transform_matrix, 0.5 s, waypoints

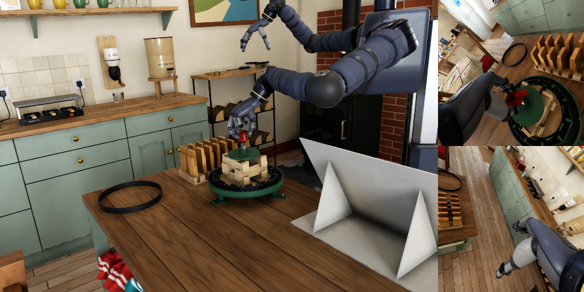R 531 -303 495, 0 0 -100, 100 0 0, 96, tips 15 -12 123, 21 106 124, 4 106 125, -13 107 122, -28 104 102. L 538 203 225, 0 0 -100, -97 -26 0, 25, tips 15 -26 124, 24 -66 125, 6 -65 125, -10 -43 56, -22 -42 51. Base. Camera 361 1363 560, 21 -93 -30, -98 -20 -7
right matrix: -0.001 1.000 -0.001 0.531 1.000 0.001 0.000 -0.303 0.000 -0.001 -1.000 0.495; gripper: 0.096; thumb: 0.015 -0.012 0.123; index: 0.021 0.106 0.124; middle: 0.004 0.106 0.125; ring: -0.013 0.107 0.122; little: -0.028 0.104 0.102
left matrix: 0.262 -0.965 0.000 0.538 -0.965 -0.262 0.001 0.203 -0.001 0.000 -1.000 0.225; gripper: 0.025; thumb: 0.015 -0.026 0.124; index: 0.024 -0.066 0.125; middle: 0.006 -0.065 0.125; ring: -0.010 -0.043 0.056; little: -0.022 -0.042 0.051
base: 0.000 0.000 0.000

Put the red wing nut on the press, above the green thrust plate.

right matrix: -0.001 1.000 -0.001 0.530 1.000 0.001 0.000 -0.303 0.000 -0.001 -1.000 0.495
left matrix: 0.262 -0.965 0.014 0.536 -0.965 -0.262 -0.029 0.203 0.031 -0.006 -0.999 0.218; gripper: 0.010; thumb: 0.017 -0.053 0.114; index: 0.022 -0.051 0.120; middle: 0.006 -0.051 0.119; ring: -0.010 -0.044 0.055; little: -0.021 -0.042 0.051
